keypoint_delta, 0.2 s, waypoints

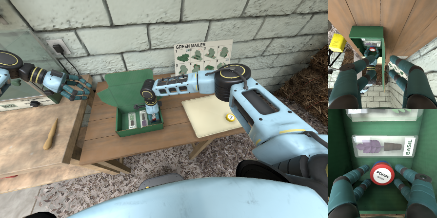R -63 558 350, 0 100 0, -23 0 97, 53, tips 18 -35 130, 19 35 131, -19 35 131, -19 -34 131. L -358 362 361, 69 70 17, -23 0 97, 30, tips 18 23 131, 19 -23 131, -19 -23 131, -19 23 131. Base. Head -12 54. Camera 593, 0 81 58, 100 0 0

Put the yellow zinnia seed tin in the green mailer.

R501456500501499496499499504t500499500i500500500m500502500r500498500 L500500500499500504501500496i500500500m500500500r500500500 B500500500
